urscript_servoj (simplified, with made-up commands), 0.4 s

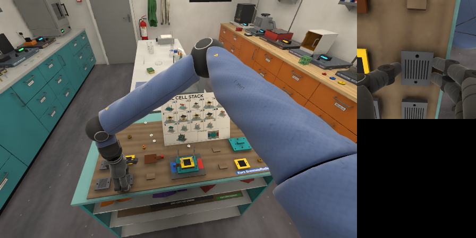R joints 95 -7 -114 107 -65 -2 18, 508 233 33, 0 0 -100, -100 -8 0, 52, tips 0 -38 176, 15 37 178, -15 37 178. Torso joints 773. Base. Head -4 42. Camera 141 -6 755, 74 -5 -67, -6 -100 0
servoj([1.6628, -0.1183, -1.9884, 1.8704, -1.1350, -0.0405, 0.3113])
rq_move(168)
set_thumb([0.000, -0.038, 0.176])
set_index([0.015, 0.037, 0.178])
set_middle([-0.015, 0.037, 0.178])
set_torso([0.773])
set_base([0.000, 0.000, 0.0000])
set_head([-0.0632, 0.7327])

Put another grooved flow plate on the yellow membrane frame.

servoj([1.6757, -0.1139, -1.9754, 1.8808, -1.1432, -0.0293, 0.3180])
rq_move(194)
set_thumb([0.000, -0.027, 0.174])
set_index([0.015, 0.029, 0.177])
set_middle([-0.015, 0.029, 0.177])
set_base([0.000, 0.000, 0.0002])
set_head([-0.0657, 0.7327])
